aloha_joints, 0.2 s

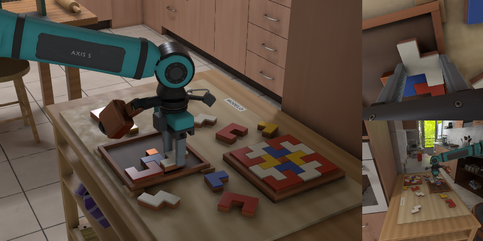R joints -1 12 93 0 75 162, 778 18 55, 0 0 -100, 34 -94 0, 50. Camera 639 -1027 704, 13 87 -47, 99 -15 0
[-0.026, 0.217, 1.616, -0.001, 1.301, 2.820, 0.46]

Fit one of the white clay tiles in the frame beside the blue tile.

[-0.026, 0.219, 1.626, -0.001, 1.289, 2.820, 0.39]
